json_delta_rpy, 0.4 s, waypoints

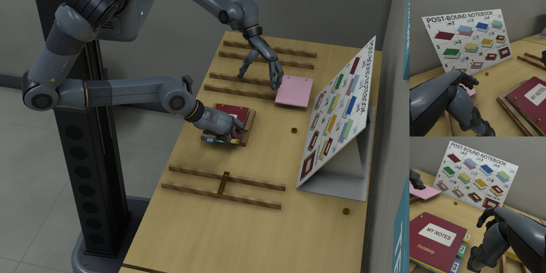R 354 -118 79, 11 30 -95, 99 -13 7, 28, tips 17 16 109, 27 77 111, 6 44 75, -13 40 66. L 422 147 86, -18 -45 -88, -96 27 5, 96, tips 17 12 122, 29 -105 124, 6 -107 125, -18 -106 121. Base. Camera 552 -1443 1288, -14 73 -67, 98 17 -2

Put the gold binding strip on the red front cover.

{"right": {"position": {"x": 6.2, "y": -90.2, "z": -15.3}, "rotation": {"roll": -10.2, "pitch": 4.2, "yaw": -5.5}, "grip": 0.28, "thumb": {"thumb_x": 0.1, "thumb_y": -0.8, "thumb_z": -1.5}, "index": {"index_x": 0.1, "index_y": -0.8, "index_z": -1.1}, "middle": {"middle_x": 0.0, "middle_y": 0.0, "middle_z": 0.3}, "ring": {"ring_x": 0.0, "ring_y": 0.0, "ring_z": -1.1}}, "left": {"position": {"x": 0.1, "y": 0.0, "z": 0.1}, "thumb": {"thumb_x": -0.2, "thumb_y": 0.7, "thumb_z": 0.3}, "index": {"index_x": -0.4, "index_y": 0.3, "index_z": 0.2}, "middle": {"middle_x": 0.0, "middle_y": -0.8, "middle_z": -0.4}, "ring": {"ring_x": 0.3, "ring_y": -0.6, "ring_z": 0.0}}, "base": {"forward": 0.1, "left": 0.0, "turn_left": 0.0}}
